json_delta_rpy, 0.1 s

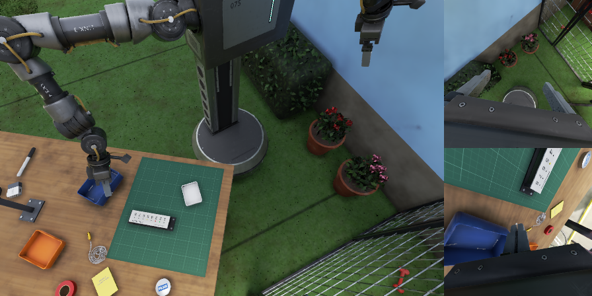R 284 -683 91, 46 -33 -82, 87 3 48, 2. L 404 267 384, 14 39 -91, 59 -77 -24, 110. Base. Camera 701 -423 883, -41 21 -89, 50 87 -3

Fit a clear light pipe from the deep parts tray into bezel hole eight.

{"right": {"position": {"x": 7.6, "y": 2.9, "z": 0.8}, "rotation": {"roll": 2.9, "pitch": -2.9, "yaw": -6.9}, "grip": 0.04}}
